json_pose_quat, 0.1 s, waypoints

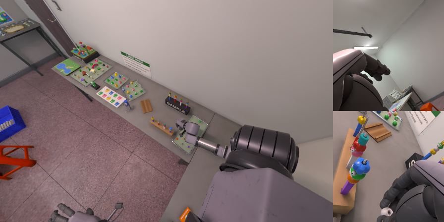R 297 -400 112, 0 0 -100, 90 -44 0, 11, tips 15 34 124, 21 58 125, 5 61 125, -12 43 56, -28 40 51. L 443 257 383, 75 26 -61, -59 -17 -79, 96, tips 15 12 123, 26 -105 124, 5 -106 125, -16 -106 122, -40 -102 103. Base. Camera 197 -56 983, 28 -42 -87, -83 -55 0
{"right": {"position": [0.297, -0.400, 0.112], "rotation": [0.001, -0.850, -0.527, 0.000], "gripper": 0.011, "thumb": [0.015, 0.034, 0.124], "index": [0.021, 0.058, 0.125], "middle": [0.005, 0.061, 0.125], "ring": [-0.012, 0.043, 0.056], "little": [-0.028, 0.040, 0.051]}, "left": {"position": [0.443, 0.257, 0.383], "rotation": [0.366, -0.721, 0.533, -0.249], "gripper": 0.096, "thumb": [0.015, 0.012, 0.123], "index": [0.026, -0.105, 0.124], "middle": [0.005, -0.106, 0.125], "ring": [-0.016, -0.106, 0.122], "little": [-0.040, -0.102, 0.103]}, "base": [0.000, 0.000, 0.000]}

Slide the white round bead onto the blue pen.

{"right": {"position": [0.363, -0.384, 0.147], "rotation": [0.001, -0.790, -0.613, -0.001], "gripper": 0.000, "thumb": [0.016, 0.044, 0.121], "index": [0.021, 0.052, 0.123], "middle": [0.005, 0.056, 0.123], "little": [-0.027, 0.039, 0.052]}, "left": {"position": [0.443, 0.257, 0.384], "rotation": [0.362, -0.723, 0.533, -0.248]}, "base": [0.000, 0.000, -0.001]}
